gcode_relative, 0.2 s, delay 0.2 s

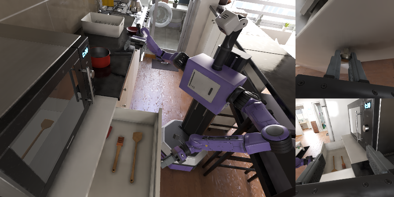R 402 -381 396, 81 59 -7, 59 -81 3, 94. L 601 167 63, 89 -22 -39, -45 -48 -75, 21. Camera 952 324 856, -52 -50 -69, -76 64 12

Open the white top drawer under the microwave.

T1 G91 G1 X0.0 Y-0.1 Z0.0
T2 G91 G1 X0.0 Y-0.1 Z0.0 A0.0 B0.0 C0.0 S0.0
